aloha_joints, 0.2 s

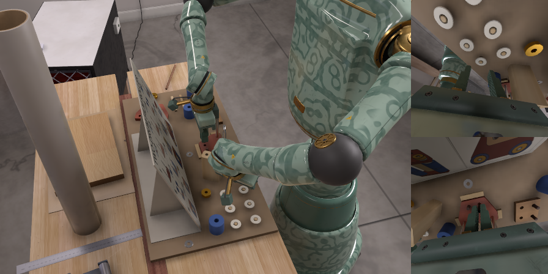R joints 80 25 -108 98 -130 82 -121, 406 -92 61, 0 0 -100, -8 -100 0, 6. L joints 86 32 -119 94 129 -63 106, 363 115 62, -34 -29 -89, 64 -77 0, 39. Torso joints 441. Base. Camera 679 791 959, -21 -68 -70, -94 33 -3
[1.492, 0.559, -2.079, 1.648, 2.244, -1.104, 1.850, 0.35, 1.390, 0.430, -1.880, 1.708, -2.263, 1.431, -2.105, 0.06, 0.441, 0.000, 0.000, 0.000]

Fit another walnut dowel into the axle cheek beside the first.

[1.492, 0.559, -2.079, 1.648, 2.244, -1.104, 1.850, 0.35, 1.385, 0.426, -1.889, 1.718, -2.290, 1.427, -2.078, 0.00, 0.441, 0.000, 0.000, 0.000]
